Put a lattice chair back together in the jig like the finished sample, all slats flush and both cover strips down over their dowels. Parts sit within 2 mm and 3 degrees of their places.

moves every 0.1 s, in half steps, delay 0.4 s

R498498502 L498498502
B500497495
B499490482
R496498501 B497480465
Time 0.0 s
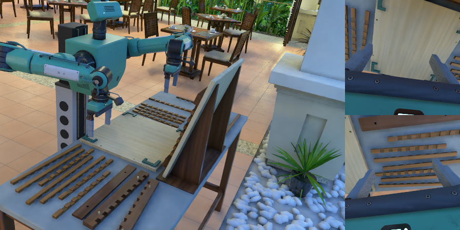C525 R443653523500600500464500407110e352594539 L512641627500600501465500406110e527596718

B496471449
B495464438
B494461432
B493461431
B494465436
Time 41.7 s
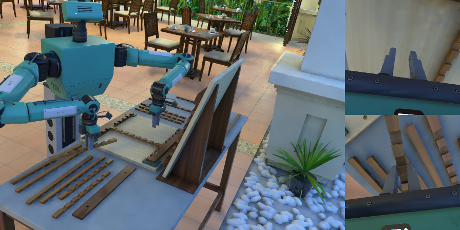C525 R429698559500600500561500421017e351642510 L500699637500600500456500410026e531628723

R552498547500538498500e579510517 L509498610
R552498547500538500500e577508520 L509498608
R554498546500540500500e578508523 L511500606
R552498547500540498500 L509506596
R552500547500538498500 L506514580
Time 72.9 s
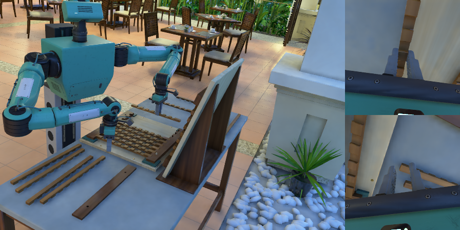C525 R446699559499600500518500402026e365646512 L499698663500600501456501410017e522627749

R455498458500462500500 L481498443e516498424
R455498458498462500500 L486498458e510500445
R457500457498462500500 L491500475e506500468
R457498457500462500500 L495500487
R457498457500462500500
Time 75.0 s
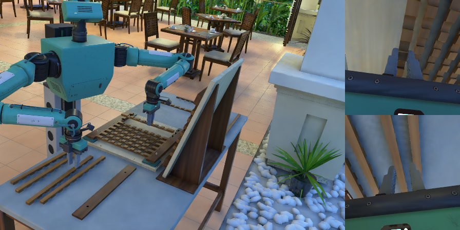C525 R416703528500600500590500456026e325638512 L491699634500600501457500410017e532627716

L498498502
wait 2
L498512500
L496524499
L496528501
L498522502
L499514504
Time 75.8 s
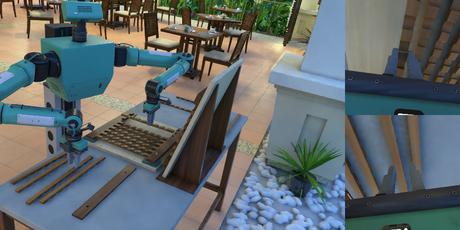C525 R416703528500600500590500456026e326638512 L491699635500600501457500410017e532628716

L501506506
L501502506
L503502506
L500504502
L502506500
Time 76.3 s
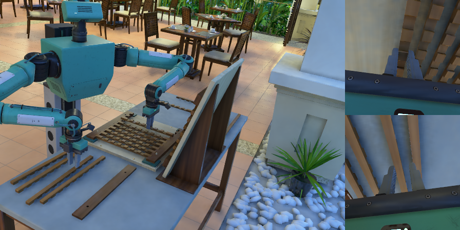C525 R417703528500600500590500456026e326638512 L491705635500600501457500410017e532631716

L502508500
L500508500
hold
hold
hold
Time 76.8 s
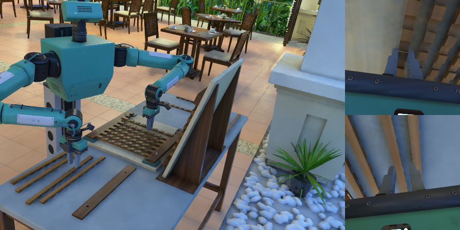C525 R416703528500600500590500456026e326638512 L491706635499600501457501410017e532631716

L498502502
L498506502500500500510
L498506502500500500509
hold
hold
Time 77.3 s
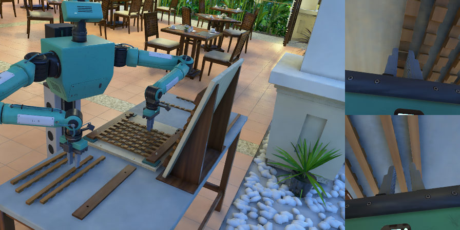C525 R417703528500600500590500456026e326638512 L491707635500600501457501410017e532632715

L498494502
L498470502
L498448502
L501452506500496500500
L503472514500490500500
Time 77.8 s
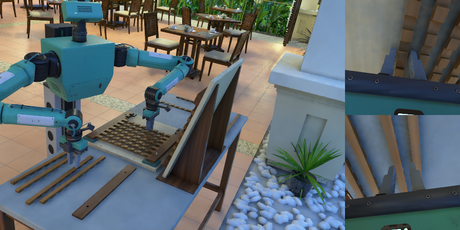C525 R417703528500600500590500456026e326638512 L491708635500600501457501410026e532632715

L507488523500482500500
L508496531500476500500
L510498539500468500500e492494542
L513498544500464500500
L513498546500462500500
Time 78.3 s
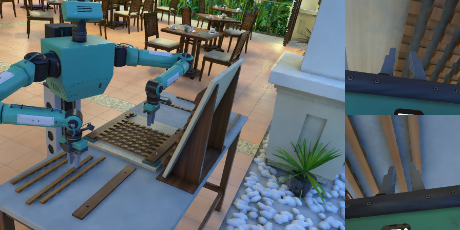C525 R416703528500600500590500456026e326638512 L492699637500600501463500407026e532628720

L513500546500462500500
L513500546500460500500
L513500546500460500500
L514498548500462500500
L513498546500462500500
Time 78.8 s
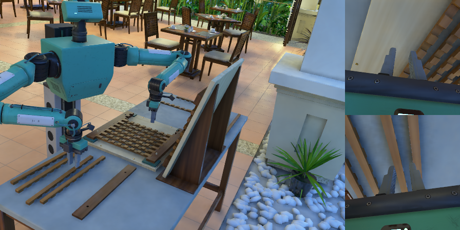C525 R416703528500600500590500456026e326638512 L495699648500600500494500400026e528628733

L513498546500462500500
L513500546500462500500
L513500546500462500500
L513500546500460500500
L513498546500460500500
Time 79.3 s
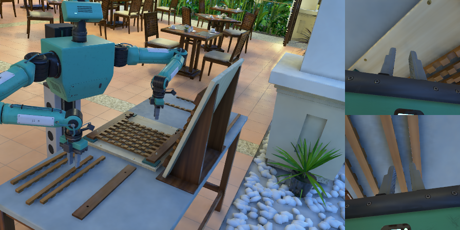C525 R417703528500600500590500456026e326638512 L499699660499600500529500404026e522628749

L513498546500462500500
L513498546500462500500
L513500546500462500500
L513500546500462498500
L513498546500462498500
